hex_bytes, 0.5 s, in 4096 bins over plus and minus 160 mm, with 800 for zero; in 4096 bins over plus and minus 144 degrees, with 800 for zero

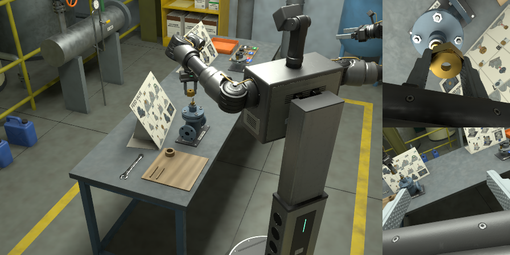R 750 725 1936, -79 29 54, 57 4 82, 110. L -9 1031 1900, 0 100 0, -98 0 -20, 40. Base. Camera 2118, 0 55 83, 100 0 0

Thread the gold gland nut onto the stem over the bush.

7FE8047FF80080080000074D74F85C8027FE7E8BA2800800800
